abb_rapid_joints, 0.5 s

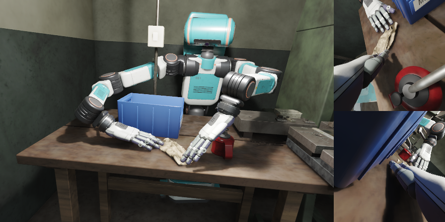R joints 68 63 -56 71 128 -78 -88, 567 -350 676, 4 26 -96, 13 96 26, 30, tips 56 104 75, 26 142 89, 4 154 91, -17 143 91, -39 120 81. L joints 101 0 -84 49 91 -73 -42, 680 -92 736, 11 32 -94, -6 95 31, 28, tips 55 -104 74, 26 -141 91, 3 -153 92, -18 -141 93, -40 -121 81. Torso joints 171. Camera 1205 -301 1036, -95 9 -29, 7 100 5
T_ROB_R: MoveAbsJ [67.6,63.4,-56.3,70.7,127.8,-77.8,-87.8], vmax, fine, tool0;
T_ROB_R: g_MoveTo 29.6;
T_ROB_R: Set_thumb [55.6,103.8,74.7];
T_ROB_R: Set_index [26.5,142.4,88.9];
T_ROB_R: Set_middle [4.3,154.3,90.5];
T_ROB_R: Set_ring [-17.5,142.6,90.7];
T_ROB_R: Set_little [-39.3,120.4,81.0];
T_ROB_L: MoveAbsJ [101.0,-0.2,-84.3,48.9,90.5,-73.4,-42.0], vmax, fine, tool0;
T_ROB_L: g_MoveTo 28.3;
T_ROB_L: Set_thumb [54.9,-104.1,73.9];
T_ROB_L: Set_index [26.3,-141.4,90.8];
T_ROB_L: Set_middle [3.5,-153.3,92.3];
T_ROB_L: Set_ring [-18.1,-141.1,92.8];
T_ROB_L: Set_little [-39.7,-120.7,80.7];
Set_torso [170.6];

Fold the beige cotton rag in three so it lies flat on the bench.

T_ROB_R: MoveAbsJ [67.0,62.2,-57.0,69.4,126.2,-77.5,-88.5], vmax, fine, tool0;
T_ROB_R: g_MoveTo 15.0;
T_ROB_R: Set_index [26.7,137.6,95.6];
T_ROB_R: Set_middle [4.5,142.9,103.5];
T_ROB_R: Set_ring [-17.4,139.9,94.7];
T_ROB_R: Set_little [-39.7,119.5,81.7];
T_ROB_L: MoveAbsJ [100.1,-1.9,-85.0,46.0,89.9,-73.7,-43.2], vmax, fine, tool0;
T_ROB_L: g_MoveTo 13.9;
T_ROB_L: Set_thumb [55.0,-104.0,74.0];
T_ROB_L: Set_index [27.2,-139.2,92.7];
T_ROB_L: Set_middle [5.3,-145.1,101.8];
T_ROB_L: Set_ring [-18.1,-140.9,93.0];
T_ROB_L: Set_little [-39.7,-120.3,80.2];
Set_torso [169.3];
